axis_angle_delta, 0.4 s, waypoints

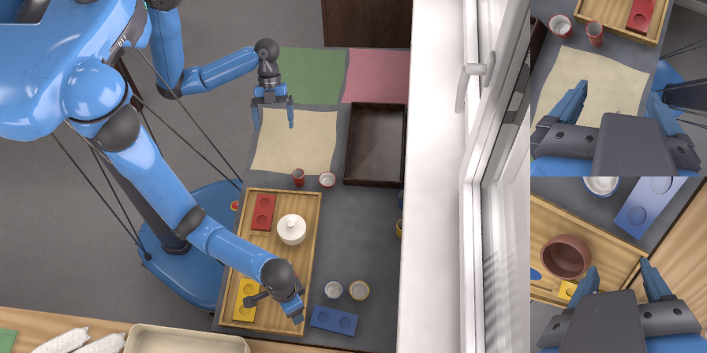R 441 -416 83, 3 0 -100, 61 -80 2, 66. L 319 131 125, 7 -57 -82, -99 -12 0, 94. Base. Camera 649 -856 1479, -20 50 -84, 98 16 -14

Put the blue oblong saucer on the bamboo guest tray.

right position: 7.0 -0.2 -0.6; rotation: 0.02 0.04 -1.00 25.8
base: 0.0 0.0 0.0
